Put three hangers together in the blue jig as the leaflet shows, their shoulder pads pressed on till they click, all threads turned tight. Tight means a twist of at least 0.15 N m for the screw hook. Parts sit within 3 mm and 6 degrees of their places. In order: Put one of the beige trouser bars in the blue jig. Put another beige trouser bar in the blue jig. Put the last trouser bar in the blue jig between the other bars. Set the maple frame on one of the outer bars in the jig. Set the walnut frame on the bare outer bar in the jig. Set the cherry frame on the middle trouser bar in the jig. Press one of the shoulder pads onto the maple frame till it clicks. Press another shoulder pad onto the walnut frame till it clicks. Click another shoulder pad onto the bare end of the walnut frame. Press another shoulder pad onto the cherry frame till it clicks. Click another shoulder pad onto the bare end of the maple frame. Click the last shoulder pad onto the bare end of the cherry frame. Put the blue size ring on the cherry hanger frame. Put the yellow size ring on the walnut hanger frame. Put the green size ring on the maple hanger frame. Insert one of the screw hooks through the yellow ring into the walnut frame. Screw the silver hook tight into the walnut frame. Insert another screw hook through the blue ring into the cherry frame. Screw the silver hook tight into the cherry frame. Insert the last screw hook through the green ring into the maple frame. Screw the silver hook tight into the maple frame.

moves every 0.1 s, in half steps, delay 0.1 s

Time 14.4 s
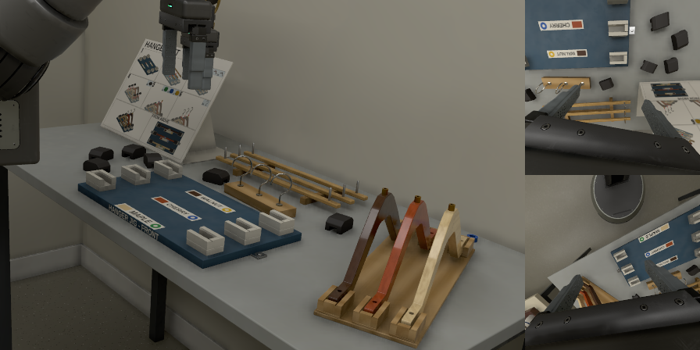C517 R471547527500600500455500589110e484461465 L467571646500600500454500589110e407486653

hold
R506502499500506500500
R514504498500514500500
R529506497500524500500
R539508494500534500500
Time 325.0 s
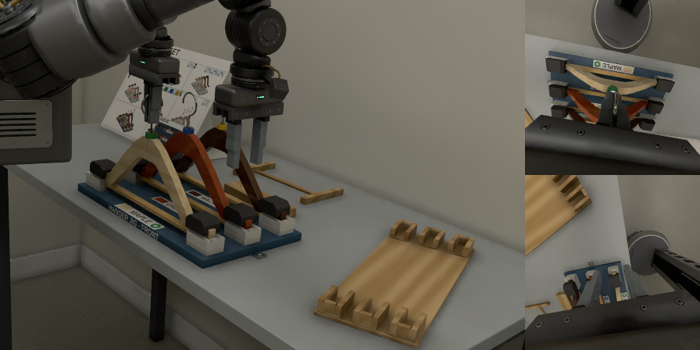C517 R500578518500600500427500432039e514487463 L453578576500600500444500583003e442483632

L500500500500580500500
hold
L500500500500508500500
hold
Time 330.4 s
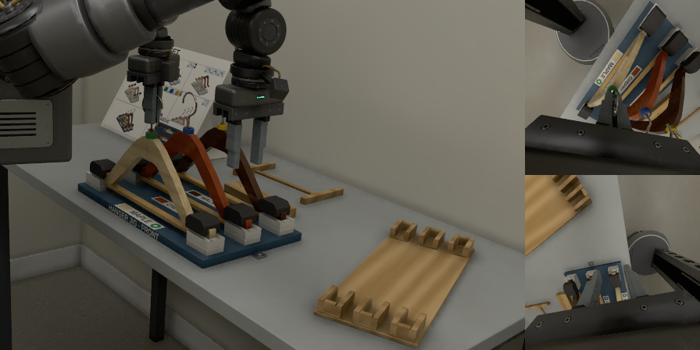C517 R500578518500600500427500432039e514487463 L453578576500600500542500591004e441479629

L500500500500508500500
L500500500500546500500
L500500500500590500500
L500500500500618500500e500500500
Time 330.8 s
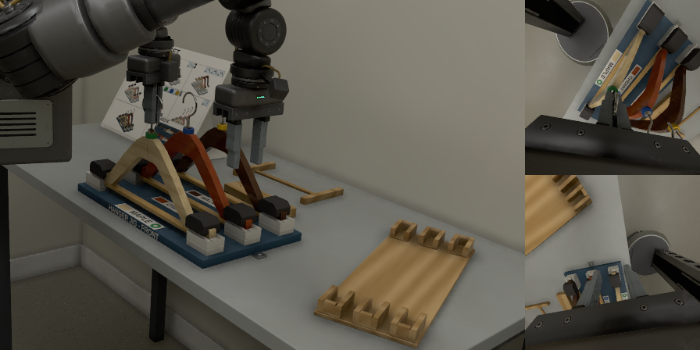C517 R500578518500600500427500432039e514487463 L453578576500600500550500586003e441479629

L500500500500626500500
L498500500500628500500
L498500500500628500500
L500500500500626500500e502500502
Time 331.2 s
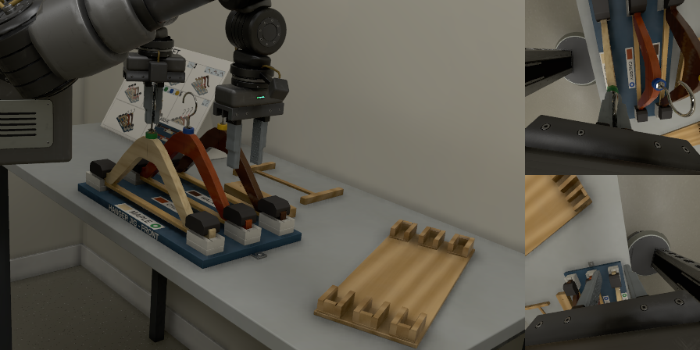C517 R500578518500600500427500432039e514487463 L453578576500600500597500524003e441480629

L500500500500626500500
L500500500500626500500
L498500500500628500500e500502502
L500500500500628500500
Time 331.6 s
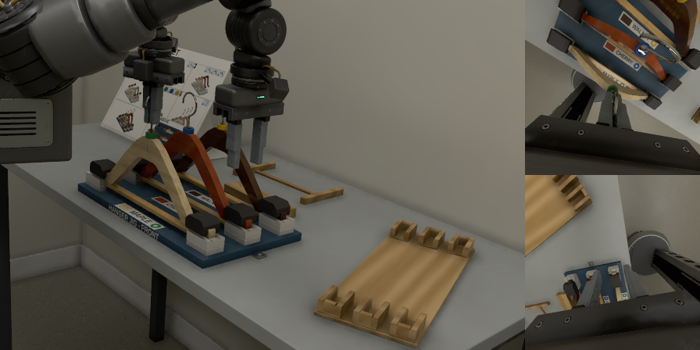C517 R500578518500600500427500432039e514487463 L453578576500600500577500437003e442480630

L500500500500628500500
L500500500500626500500e502504502
L500500500500626500500
L500500500500626500500
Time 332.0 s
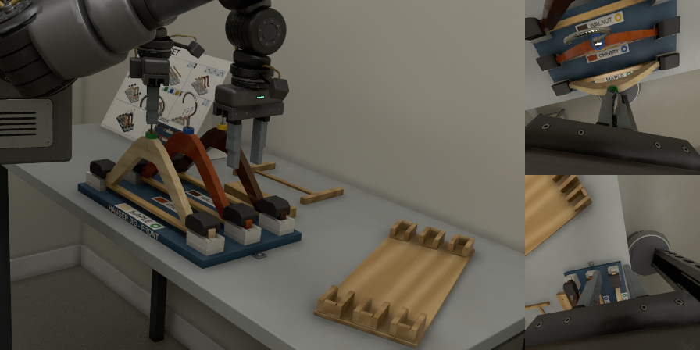C517 R500578518500600500427500432039e514487463 L453578576500600500515500401003e442481630

L500500500500626500500e500502500
L500500500500628500500
L500500500502628500500
L500500500502628500500
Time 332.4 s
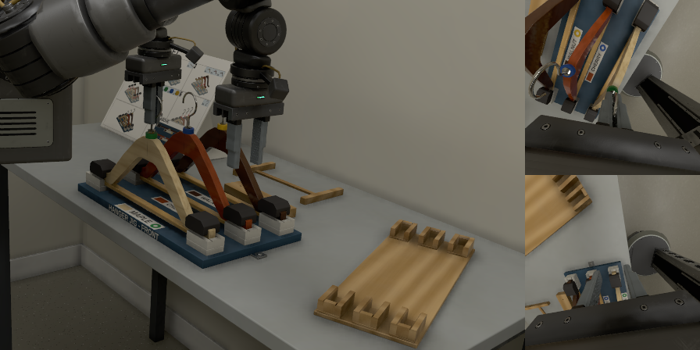C517 R500578518500600500427500432039e514487463 L453578576500600500438500422003e442481631

L500500500502626500500e502502498
L500500500500628500500
L500500500500626500500e498498498
L500500500502628500500
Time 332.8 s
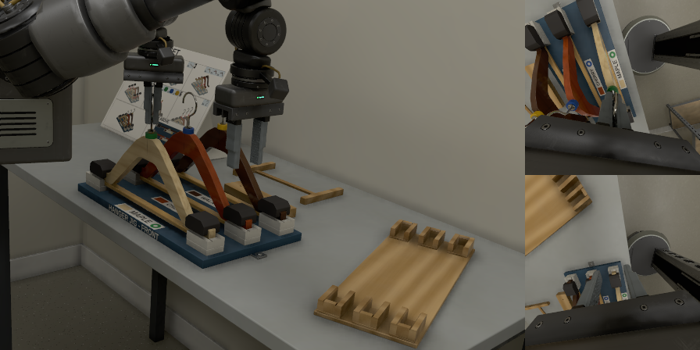C517 R500578518500600500427500432039e514487463 L453578576500600500400500494003e442482631

L500500500502628500500
L500500500500626500500
L500500500500626500500e500502500
L500500500500628500500
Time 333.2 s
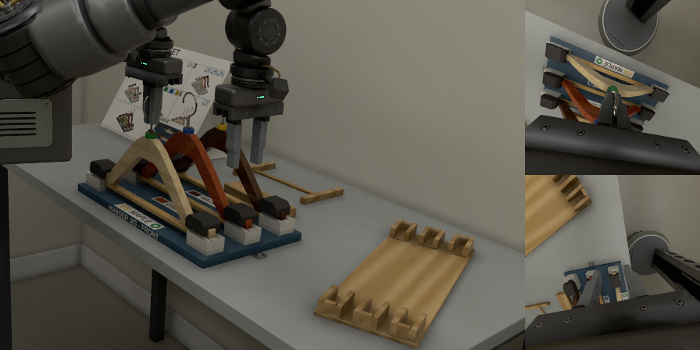C517 R500578518500600500427500432039e514487463 L453578576500600500428500570003e443483631

L500500500500620500500
L500500500500580500500
L500500500500538500500
hold
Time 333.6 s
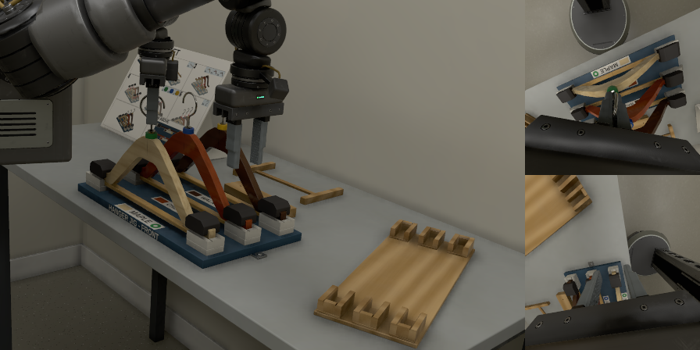C517 R500578518500600500427500432039e514487463 L453578576500600500494500600003e443484632

hold
hold
L500500500500500500540
L500500500500500500540
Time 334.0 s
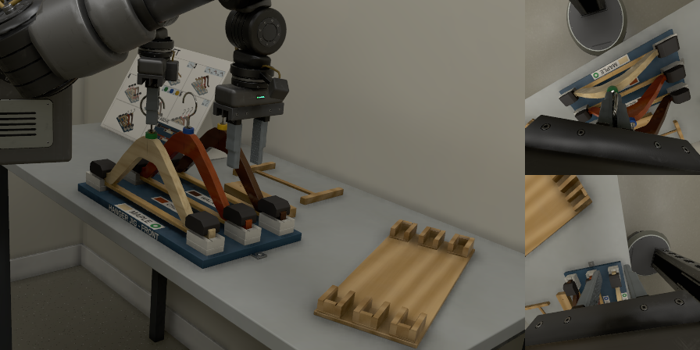C517 R500578518500600500427500432039e514487463 L453578576500600500498500600003e443484632

L500500500500500500540
L498500500500500500540
L498500500500500500528
hold
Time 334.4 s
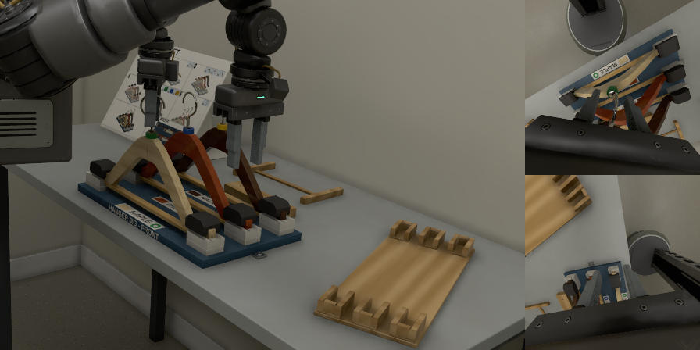C517 R500578518500600500427500432039e514487463 L453578576500600500498500600049e443484631

hold
hold
L500498500500474500500
L500498500500430500500e496492497
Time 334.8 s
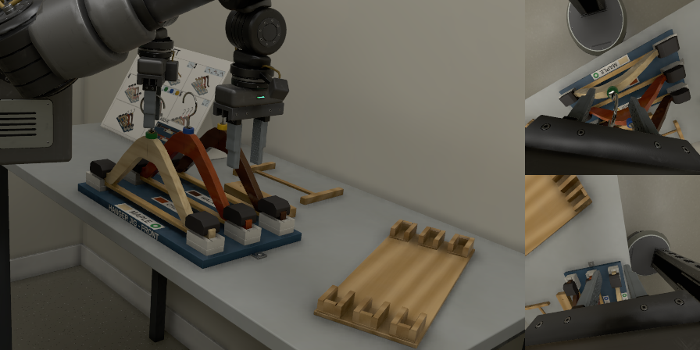C517 R500578518500600500427500432039e514487463 L453578576500600500498500600060e443484631

L500500500500392498500
L500500500500376498500
L500500500500374500500
L500500500500374500500e498494500
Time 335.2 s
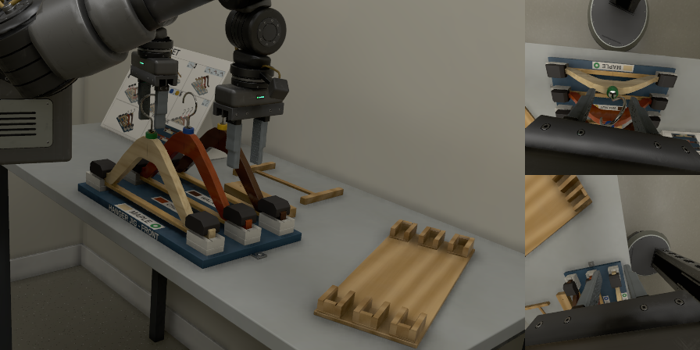C517 R500578518500600500427500432039e514487463 L453578576500600500428500570060e443483631

L500500500500372500500
L500500500500372500500
L500500500500372500500e498496500
L500500500500374500500
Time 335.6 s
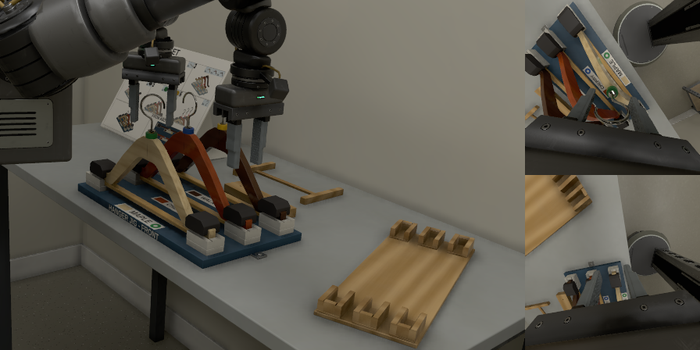C517 R500578518500600500427500432039e514487463 L453578576500600500400500493060e443482631

L500500500500374498500
L498498500500372498500e498496500
L498500500500372500500
L500500500500372500500e498494500
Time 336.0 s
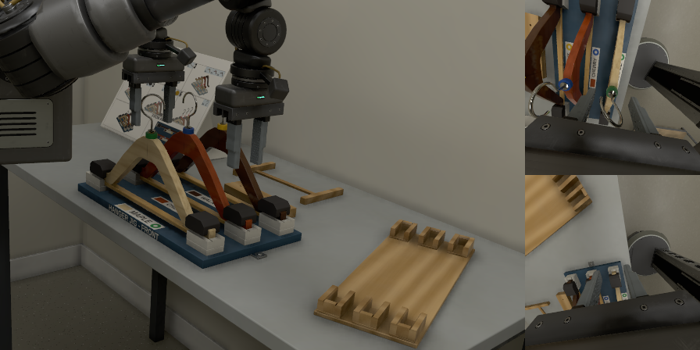C517 R500578518500600500427500432039e514487463 L453578576500600500430500428060e442482630

L500500500500374500500
L500498500500374498500
L500500500500374500500e496494497
L500500500500372500500
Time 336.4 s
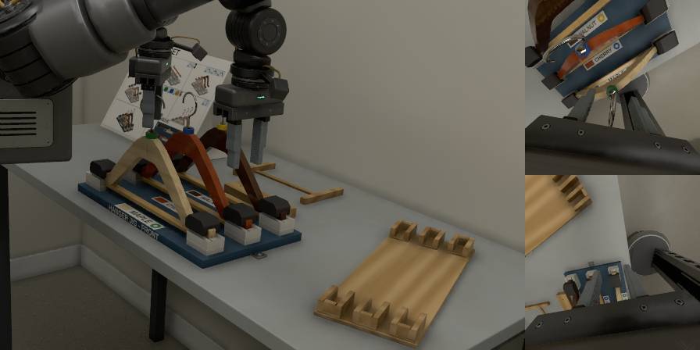C517 R500578518500600500427500432039e514487463 L453578576500600500506500400060e442481630

L500500500500372500500
L498500500500372500500
L500500500500372500500e498494498
L500500502500374500500
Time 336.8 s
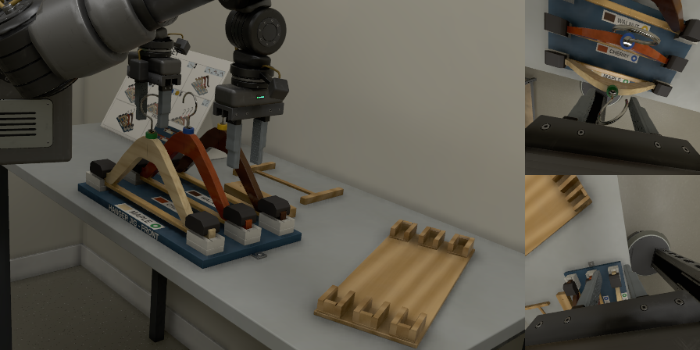C517 R500578518500600500427500432039e514487463 L453578576500600500578500437060e442481630

L500500500500374500500
L498500500500372500500e498496498
L500500500500372500500
L500500500500374500500
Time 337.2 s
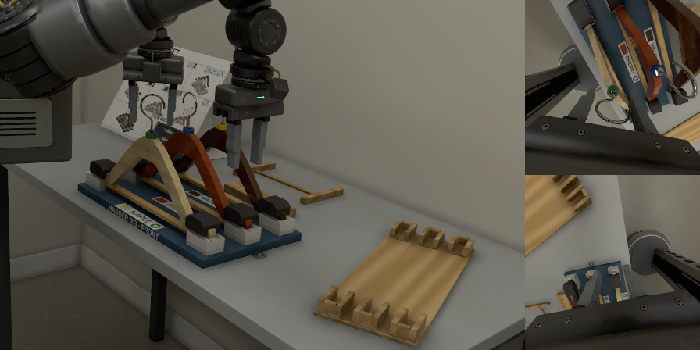C517 R500578518500600500427500432039e514487463 L453578576500600500599500516060e442480630

L500500500500374500500e498496498
L500498500500374500500
L500498500500398500500
L498500500500442500500
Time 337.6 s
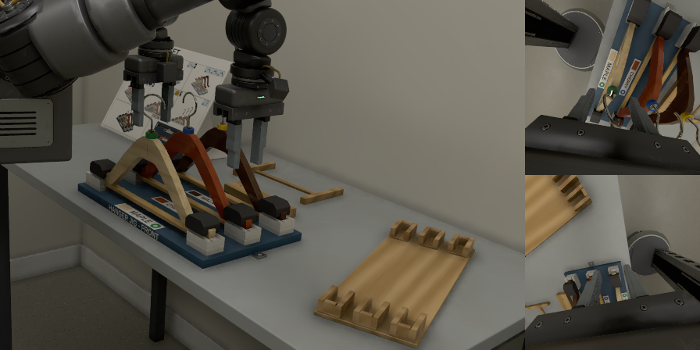C517 R500578518500600500427500432039e514487463 L453578576500600500556500583060e441479629

hold
L500500500
hold
L500500500500500500460
L500500500500500500460
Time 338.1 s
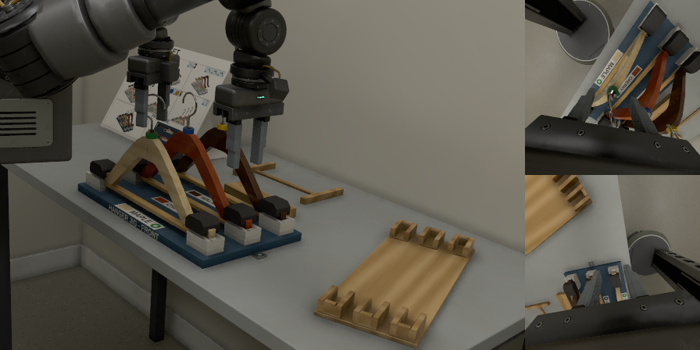C517 R500578518500600500427500432039e514487463 L453578576500600500542500591060e441479629

L500500500500500500460
L500500500500500500460
L500500500500500500464
hold
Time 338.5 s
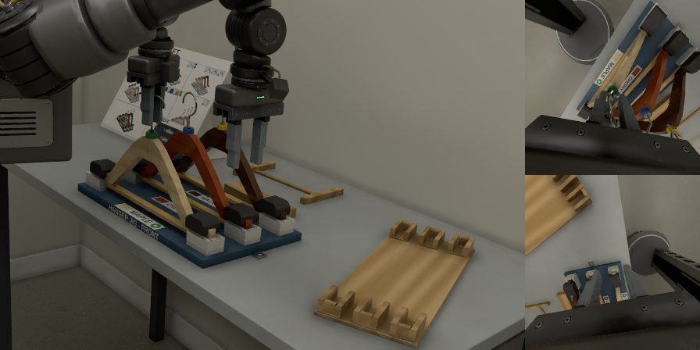C517 R500578518500600500427500432039e514487463 L453578576500600500542500591014e441479629

hold
hold
L498500500500508500500
L498500500500546500500
L500500500500590500500e498498500
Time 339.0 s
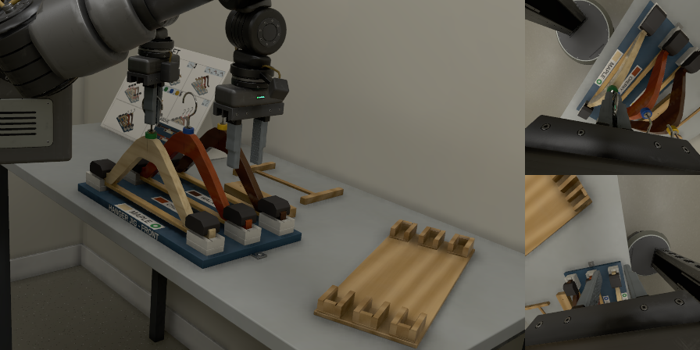C517 R500578518500600500427500432039e514487463 L453578576500600500543500590003e441479629

L500500500500620500500
L500500500500626500500
L500500500500628500500
L500500500500628500500e502502502
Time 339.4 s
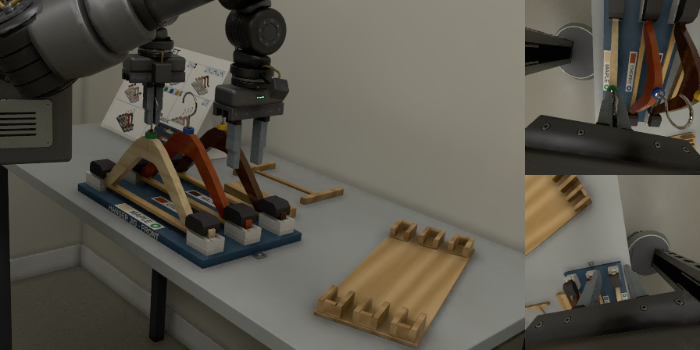C517 R500578518500600500427500432039e514487463 L453578576500600500590500544003e441480629

L500500500500626500500
L500500500500626500500
L500500500500628500500e500502502
L500500500500628500500
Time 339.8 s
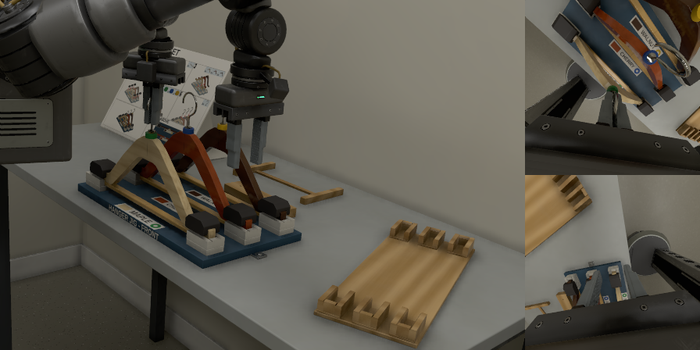C517 R500578518500600500427500432039e514487463 L453578576500600500593500464003e442480630

L500500500500628500500
L500500500500626500500
L500500500500626500500e500500500
L500500500500628500500
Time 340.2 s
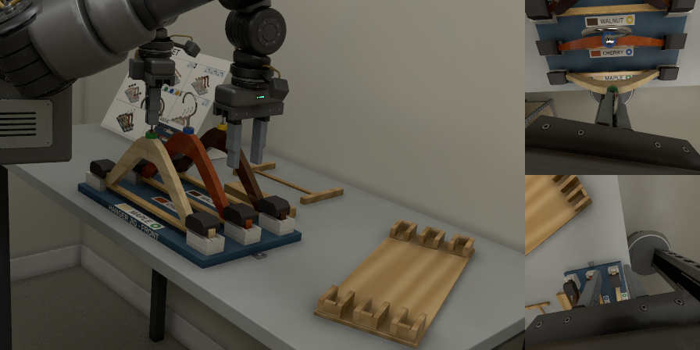C517 R500578518500600500427500432039e514487463 L453578576500600500536500407003e442481630

L500500500500628500500
L500500500500628500500
L500500500500626500500e500500498
L500500500500628500500
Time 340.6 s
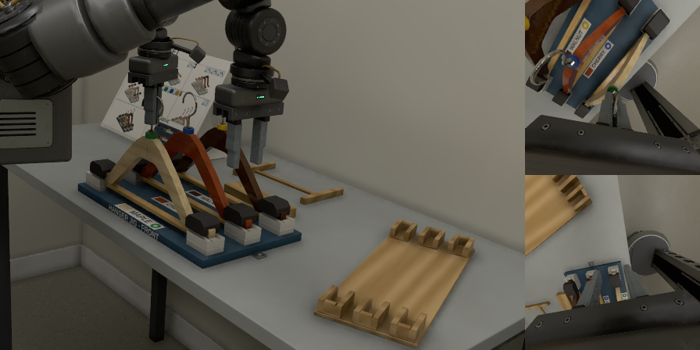C517 R500578518500600500427500432039e514487463 L453579576500600500455500411003e442482631

L500500498500626500500
L500500498502628500500
L500500500500626500500e500500498
L500500500500628500500
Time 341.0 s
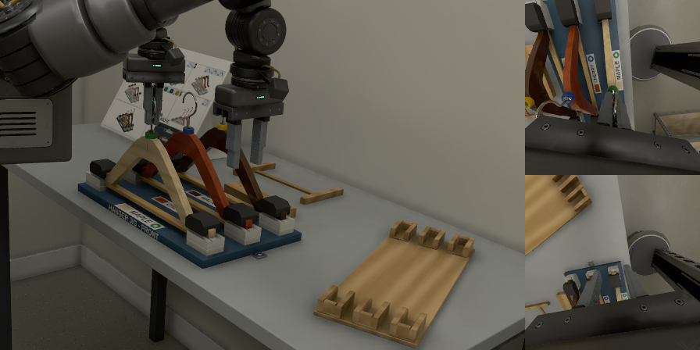C517 R500578518500600500427500432039e514487463 L453579576500600500404500473003e443482631

L500500500500628500500
L500500498502626500500
L500500500500628500500e500502498
L500500500500626500500
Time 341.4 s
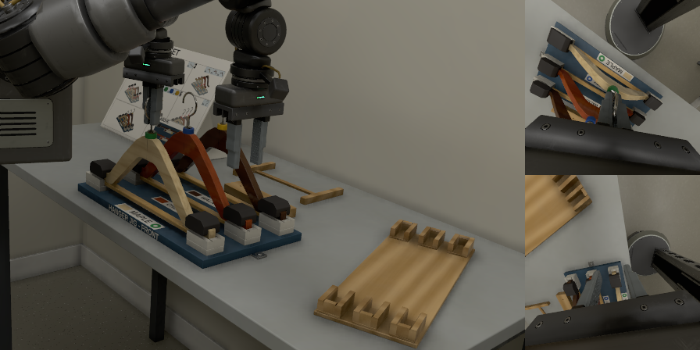C517 R500578518500600500427500432039e514487463 L453579576500600500416500554003e443483631

L500500500500628500500
L500500500500620500500
L500500500500582500500
hold
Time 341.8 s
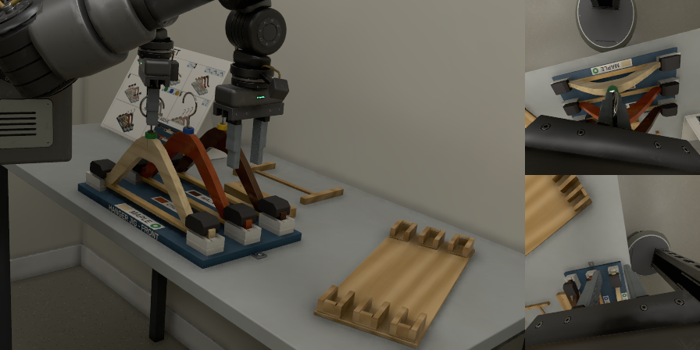C517 R500578518500600500427500432039e514487463 L453579576500600500482500598003e443484631

hold
hold
L500500500500500500540
L500500500500500500540
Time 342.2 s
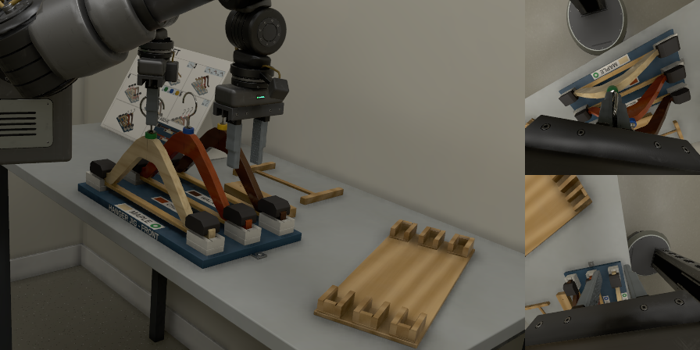C517 R500578518500600500427500432039e514487463 L453579576500600500498500600003e443484631

L500500500500500500540
L498500500500500500540
L498498500500500500534
hold
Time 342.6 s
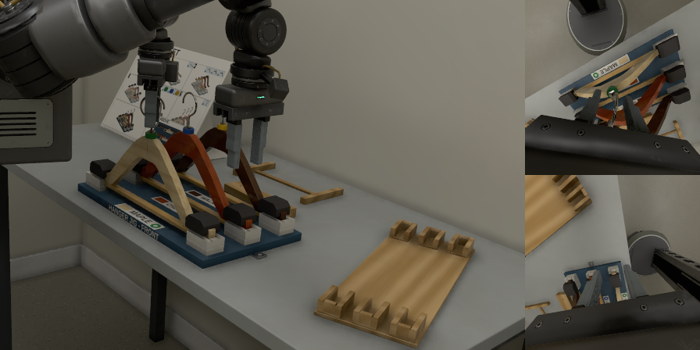C517 R500578518500600500427500432039e514487463 L453579576500600500498500600045e443484631

hold
hold
L500500500500492500500
L500500500500454500500e498494498
L500500500500410500500
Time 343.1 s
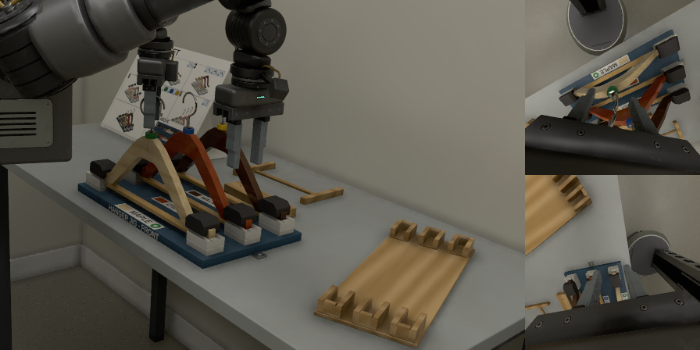C517 R500578518500600500427500432039e514487463 L453579576500600500497500600060e443484631

L500500500500382500500
L500500500500374500500e498496498
L500500500500372500500
L500500500500372498500
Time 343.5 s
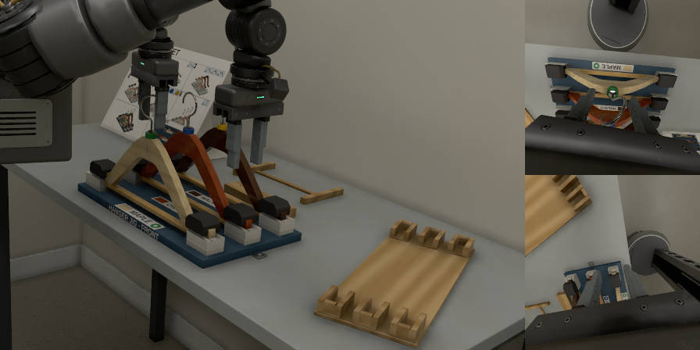C517 R500578518500600500427500432039e514487463 L453579576500600500436500576060e443483631

L498500500500374500500e498496500
L500500500500374500500
L500500500500372500500
L500500500500374498500e496494499
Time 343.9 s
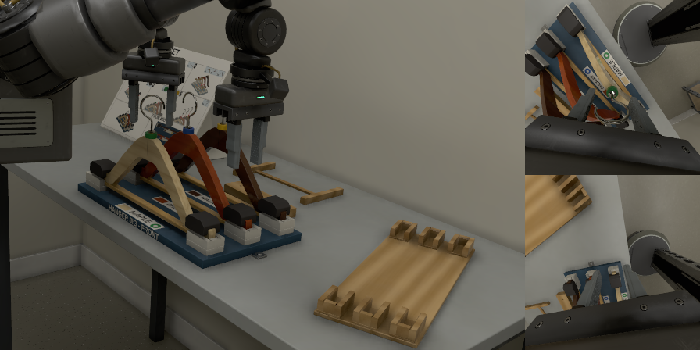C517 R500578518500600500427500432039e514487463 L453579576500600500400500504060e443482631

L500500500500374498500
L500500500500374500500
L498500500500372500500e498496500
L500500500500372500500
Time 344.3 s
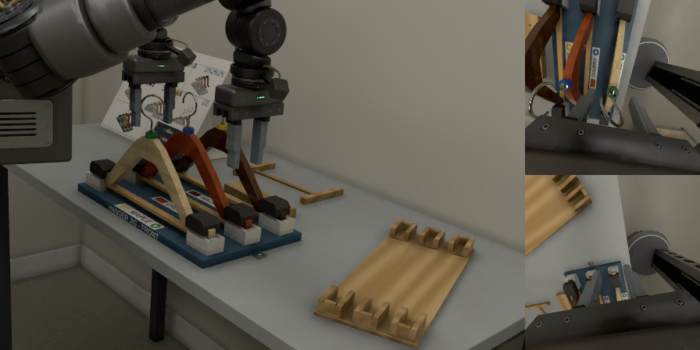C517 R500578518500600500427500432039e514487463 L453579576500600500430500429060e442482630

L500500500500374500500
L500500500500374500500e498496500
L500500500500374500500
L500498500500374498500
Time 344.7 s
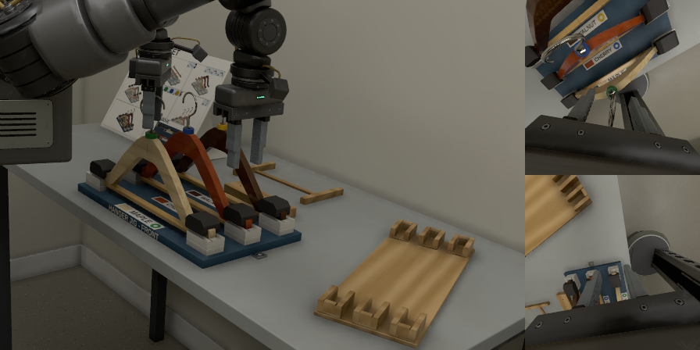C517 R500578518500600500427500432039e514487463 L453579576500600500506500400060e442482630

L498500500500374500500e498494498
L498500500500372500500
L500500500500372500500
L500500500500374500500
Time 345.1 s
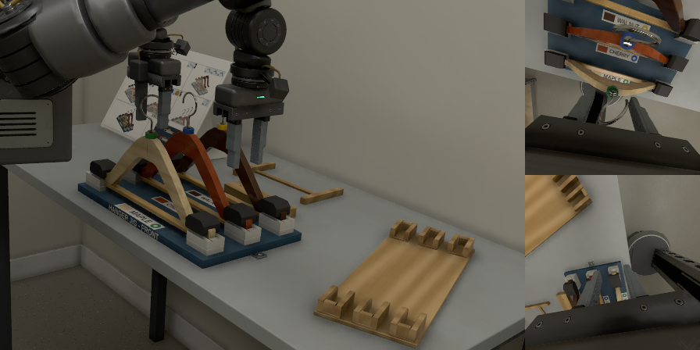C517 R500578518500600500427500432039e514487463 L453579576500600500578500437060e442480630

L500500500500372500500e498496498
L500500500500374500500
L500500500500374500500
L500498500500372500500e498494498
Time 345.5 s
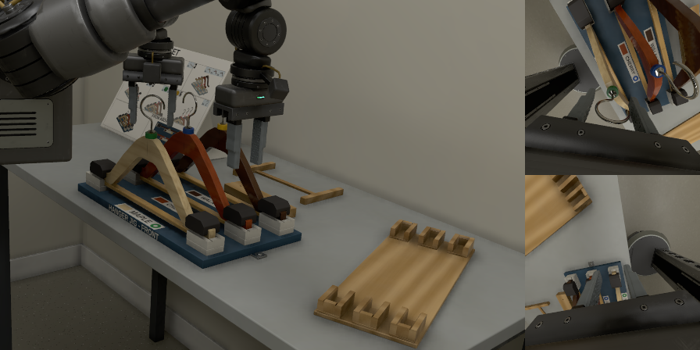C517 R500578518500600500427500432039e514487463 L453579576500600500597500525060e442480629

L500500500500372500500
L500500502500380500500
L498500500500420500500
L500498500500464500500
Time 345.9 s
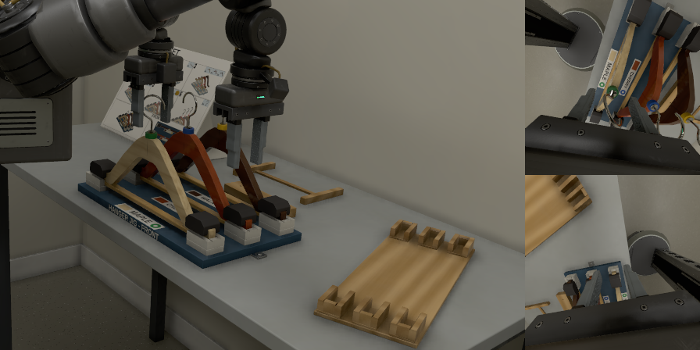C517 R500578518500600500427500432039e514487463 L453579576500600500556500583060e442480629

hold
L500500500
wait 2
L500500500500500500460
L500500500500500500460
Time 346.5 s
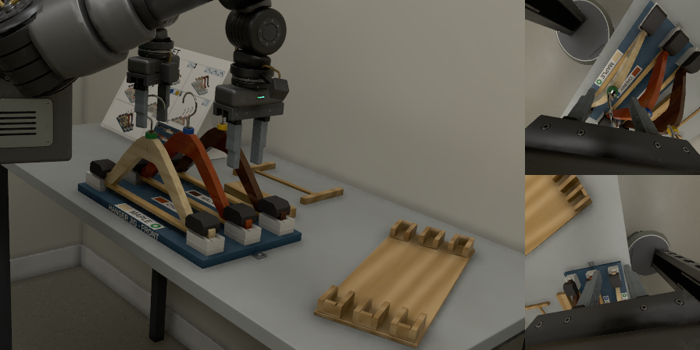C517 R500578518500600500427500432039e514487463 L453579576500600500542500591060e442480629

L500500500500500500460
L500500500500500500460
L500500500500500500460
L500500500500500500473
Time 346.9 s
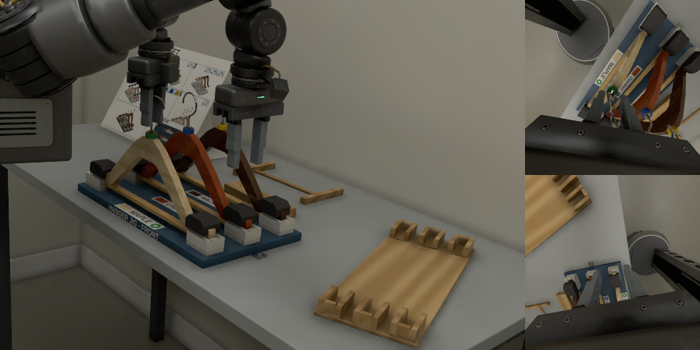C517 R500578518500600500427500432039e514487463 L453579576500600500542500591020e442480629

hold
hold
L498500500500506500500
L498500500500542500500e496496497
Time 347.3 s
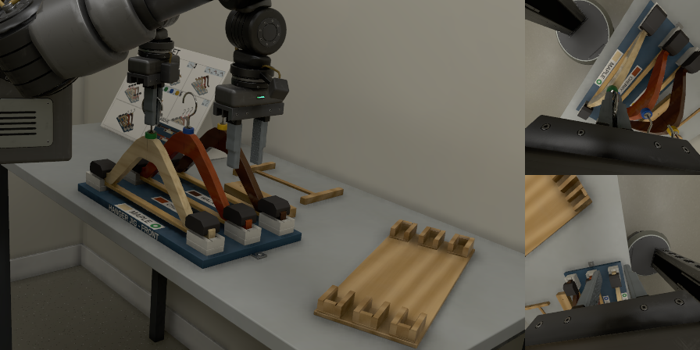C517 R500578518500600500427500432039e514487463 L453579576500600500542500591004e442480629

L500500500500582500500
L500500500500606500500
L500500500500612500500
L500500500500614500500e502500502
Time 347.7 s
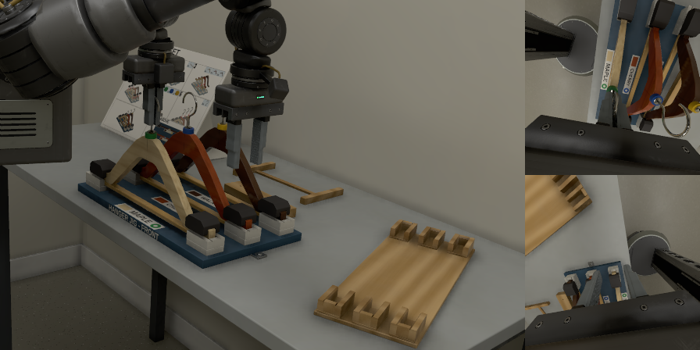C517 R500578518500600500427500432039e514487463 L453579576500600500581500558003e441480629

L500500500500616500500
L500500500500614500500
L498500500500614500500
L500500500500614500500e500500502
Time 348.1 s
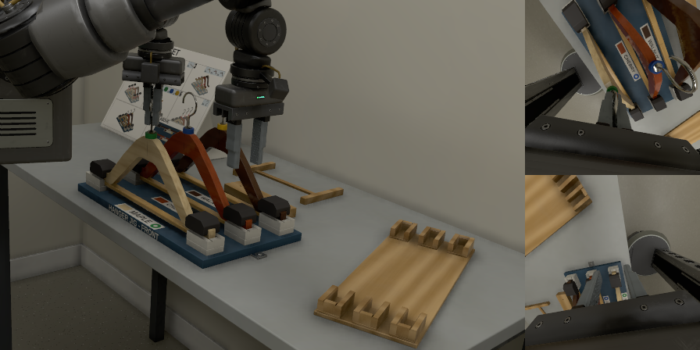C517 R500578518500600500427500432039e514487463 L453579576500600500599500487003e442480629

L500500500500614500500
L500500500500616500500
L500500500500614500500e500502502
L500500500500614500500
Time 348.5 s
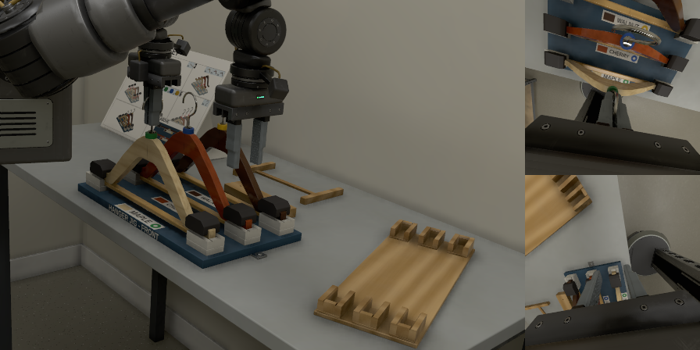C517 R500578518500600500427500432039e514487463 L453579576500600500563500423003e442481630

L500500500500614500500
L500500500500614500500
L500500500500608500500e500500500
L500500500500572500500
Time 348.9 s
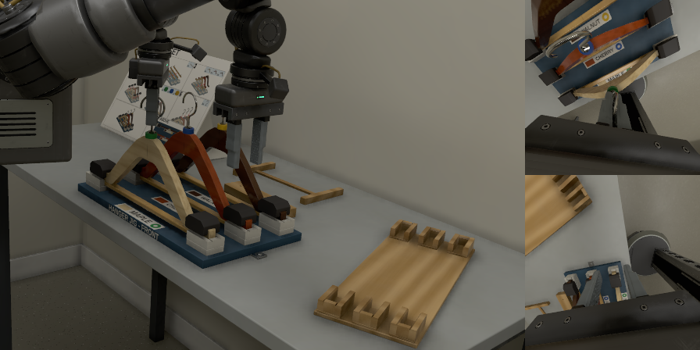C517 R500578518500600500427500432039e514487463 L453579576500600500494500400003e442482630

hold
hold
hold
L500500500500528500504
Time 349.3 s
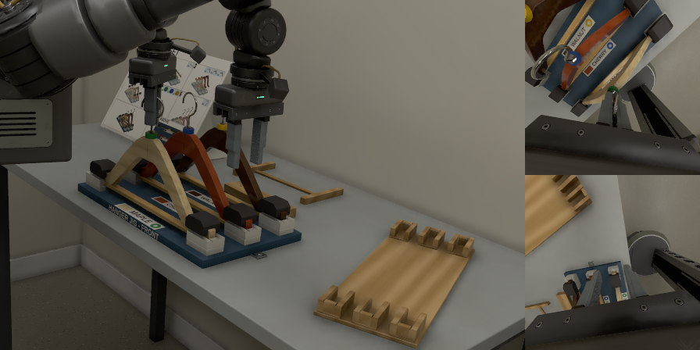C517 R500578518500600500427500432039e514487463 L453579576500600500472500404003e442481630

L500500498500556500500
L500500498500574500500
L500500498500574500500
L500500500500574500500e500500498
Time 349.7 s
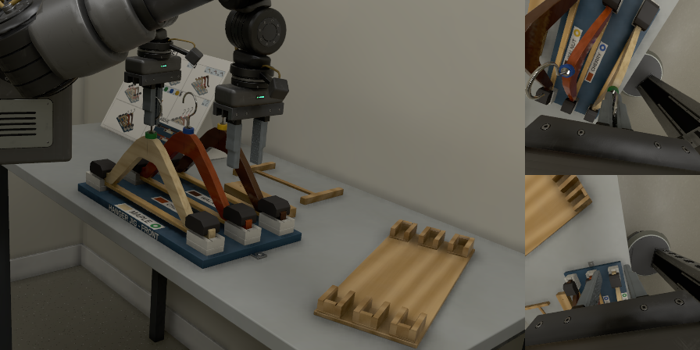C517 R500578519500600500427500432039e514487463 L453579576500600500437500423004e442482631

L500500500500570500500
L500500498500548500500
L500500498500524500504
L498500498500508502504
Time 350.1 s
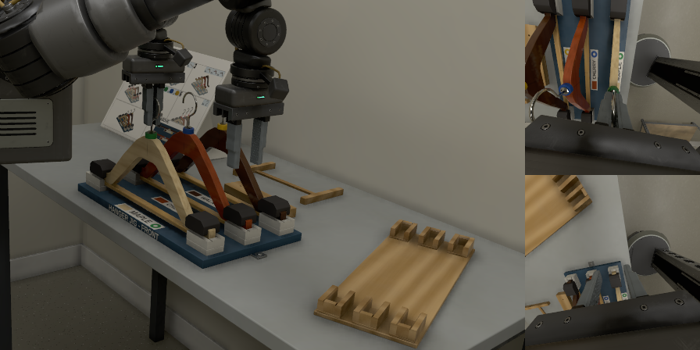C517 R500578519500600500427500432039e514487463 L453579576501600500416500446006e442482631

hold
hold
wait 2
L500500498500502500534
hold
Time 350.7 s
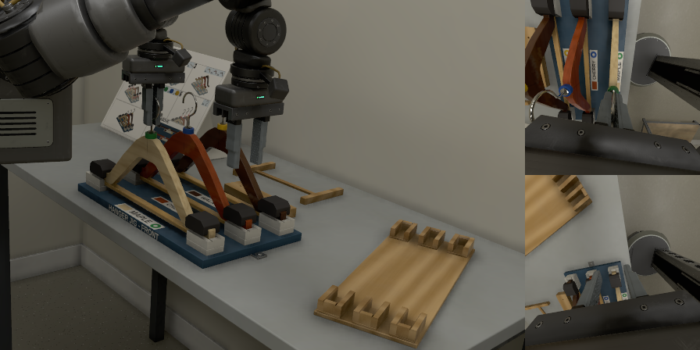C517 R500578519500600500427500432039e514487463 L453579576500600500415500447006e443482631

hold
L500500502500502502500
hold
hold
